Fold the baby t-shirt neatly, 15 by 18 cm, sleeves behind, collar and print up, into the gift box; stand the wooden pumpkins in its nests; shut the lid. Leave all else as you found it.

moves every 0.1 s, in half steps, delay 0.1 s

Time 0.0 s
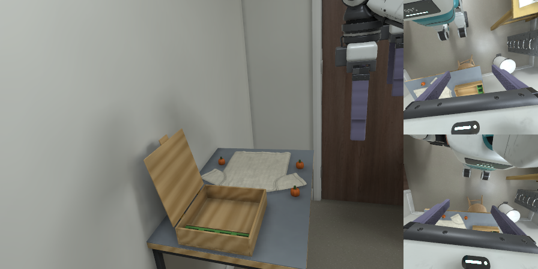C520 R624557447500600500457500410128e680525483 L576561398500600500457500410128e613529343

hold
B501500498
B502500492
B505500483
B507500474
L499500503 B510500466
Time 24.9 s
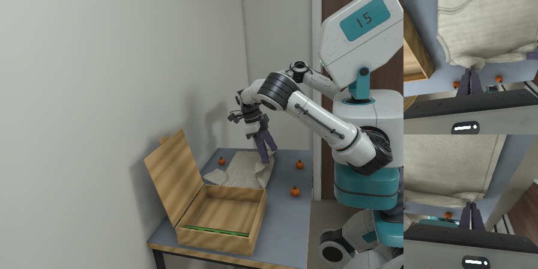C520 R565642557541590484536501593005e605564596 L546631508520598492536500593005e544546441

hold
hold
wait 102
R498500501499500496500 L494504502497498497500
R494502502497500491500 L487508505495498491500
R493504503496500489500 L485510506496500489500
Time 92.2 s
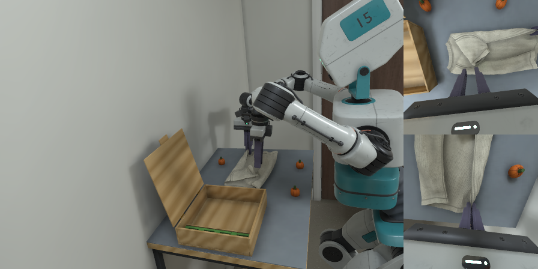C520 R537651575492600503407491536003e609576605 L538634510490599504536500593025e540551434

R498496501508500521500e528488513
R498498501508500521500
R498496501508500522500
R500496500508500522500
R500498500509502524500
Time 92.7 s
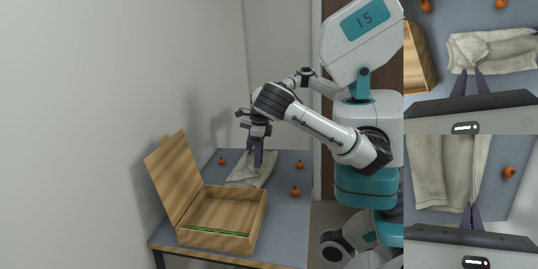C520 R536650575471595511411469534003e617574609 L538634510490599504536500593025e540551434

R498498501510500526500
R498498501511500530500
R501498502512500532500
R500496500512500532500
R500496500514500531500e512512508
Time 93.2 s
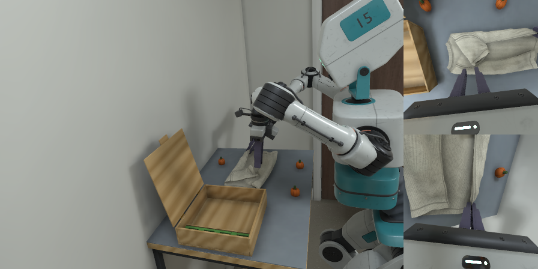C520 R536649576446582520424443530003e624575613 L538634510490599504536500593025e540551434

R500498500513500529500
R498498501509500524500
R498498501507500519500
R500498500504500511500
R500500500502500506500
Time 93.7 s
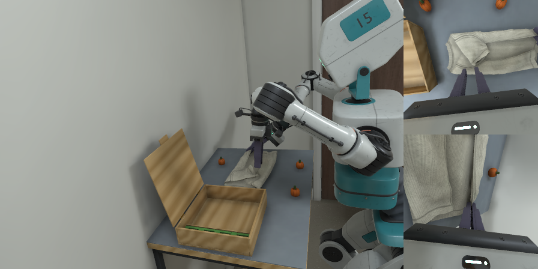C520 R536648575429566527439424524003e626580615 L538634510490599504536500593025e540551434

R498500501501500502510
R498498501500500500504
R500496500500500500507
hold
R500498500500500500510
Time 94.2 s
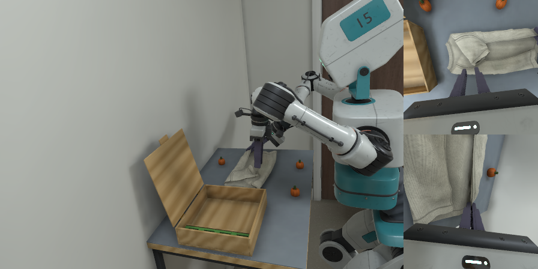C520 R536648575428564527440424523004e626581615 L538634510490599504536500593025e540551434

R500496500
hold
hold
R502500499
R506500498
R507500497
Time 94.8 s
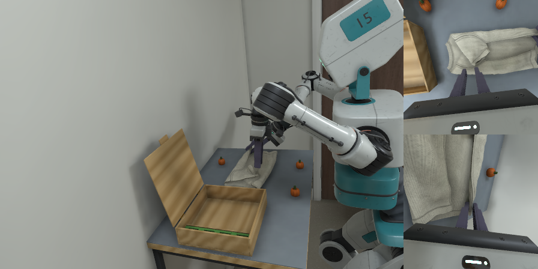C520 R536647575428564527440424523013e627581615 L538634510490599504536500593025e540551434

R511498496
R515498494499500498500
R519498493
R519498493e504492499
R519498493499500498500
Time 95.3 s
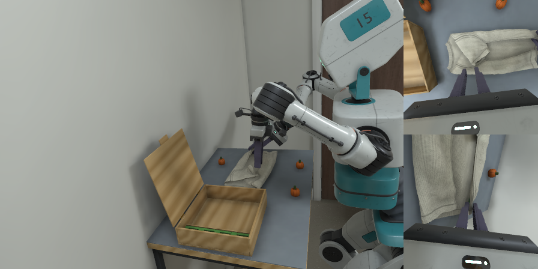C520 R540647574429565527439424524013e628580616 L538634510490599504536500593025e540551434

R519498493
R519496493499500496500
R517496494499500496503
R513494495499500496500
R511494496498502494500
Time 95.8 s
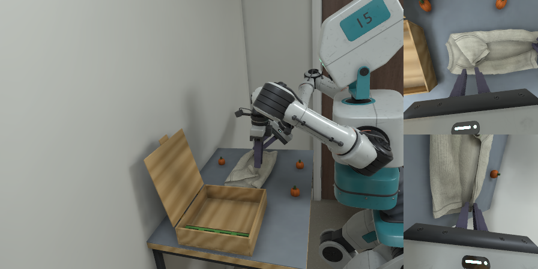C520 R545646572430567526438426524013e630579616 L538634510490599504536500593025e540551434

R511490496496504495500
R509488495493504494500
R509484497493504492500
R509482497491504493504
R509482497491506493500
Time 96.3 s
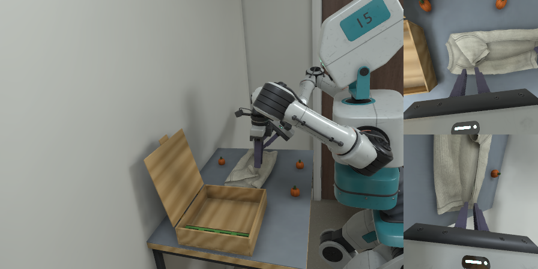C520 R548643571435572525434431529016e631576615 L538634510490599504536500593025e540551434

R507484497493506492500
R504490499495502493500
hold
R500498500
hold
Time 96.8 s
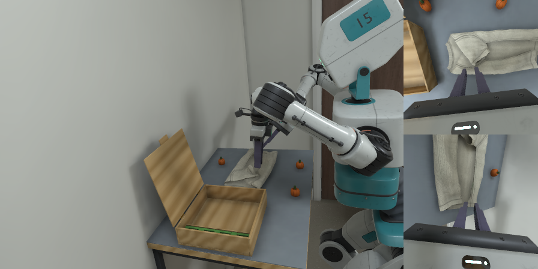C520 R550639570440577523431436535020e633574615 L538634510490599504536500593025e540551434

R499500498500500500506 L502500499
R495500493498502494500 L515498494499500503500
R490496485498502488512 L529496491500500504503
R487494481498500488500e470476481 L533494490501500504500
R487496481495498487510 L533496490501500504505
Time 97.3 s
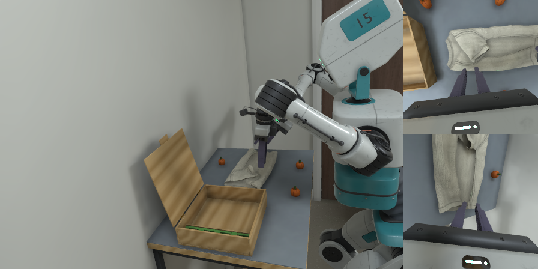C520 R548639568445580522428441537032e630572614 L542634509488599504536501593025e541549434

R487496481495498487500 L531496491501500504500
R489496481497500486504 L531496493501500504506
R488498479497500486500 L530496493501500504500
R488500479496500489505 L528498494501500504508
R487500481496500489500 L526498495
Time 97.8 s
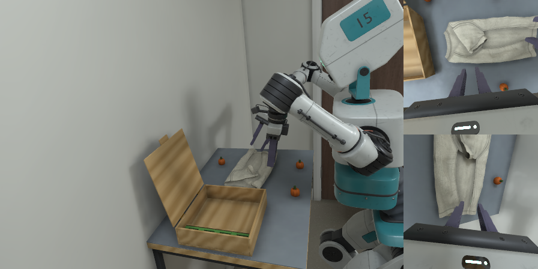C520 R545638562456588518421452538047e622567609 L550633507484599506536501593033e544545433

R487500481496500489504 L526496495501500502500
R486500480496500489500 L524498495501500504500e515484501
R485500478496500489503 L522498496e515484501
R485500476496500489500 L520498497501500502500
R485502476496500489504 L519500499501500502503
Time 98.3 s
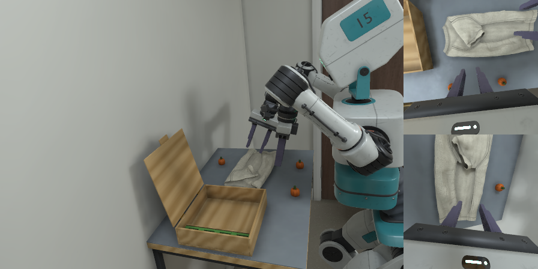C520 R541638557466593515416463540053e614566604 L557632505481598507536501593033e548541433

R485502476497502491500 L517500500501500502500
R481504473497502491503 L515500501501500502505
R481506471496502489500 L516500503501500504500
R481506473494502489503 L515498505
R482508475495502491500e473500474 L513498506501500502500
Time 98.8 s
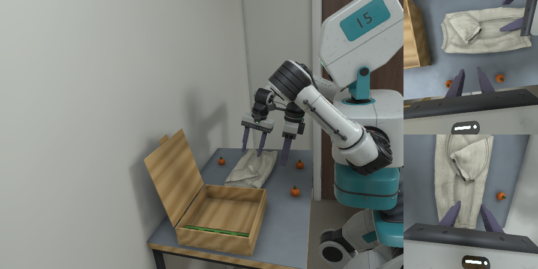C520 R536639549477597512414474543064e604567597 L562632506478597508536501593038e551539435

R484510474497502491500 L513500506503500501500
R485508476497500493500 L513502506503500501500
R486508480495500493503 L511500507501500502503
R490508485496502495500 L508500505
R491508488499502496500 L505500502501500502500
